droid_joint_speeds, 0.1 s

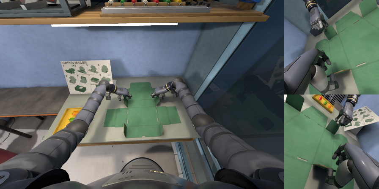R joints 43 12 -22 51 64 -79 -78, 613 -127 69, 2 8 -100, 12 99 8, 16, tips 17 26 105, 17 69 107, 6 44 74, -10 40 66, -21 39 60. L joints 38 15 -22 60 64 -77 -70, 600 135 68, 2 -8 -100, -22 97 -8, 16, tips 17 -26 104, 17 -69 108, 6 -44 74, -10 -40 66, -22 -39 60. Torso joints 797. Base. Head 0 50. Camera 125 0 704, 64 0 -77, 0 -100 0

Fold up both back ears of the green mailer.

[-0.06, -0.12, -0.02, 0.15, -0.08, 0.12, 0.23, 0.86, 0.000, 0.000, 0.000, 0.000, 0.000, 0.000, 0.000, 0.000, 0.000, 0.000, 0.000, 0.000, 0.000, 0.000, 0.000, -0.02, -0.16, -0.04, 0.07, -0.11, 0.16, 0.19, 0.86, 0.000, 0.000, 0.000, 0.000, 0.000, 0.000, 0.000, 0.000, 0.000, 0.000, 0.000, 0.000, 0.000, 0.000, 0.000, 0.000, 0.000, 0.000, 0.00, 0.00, 0.00]
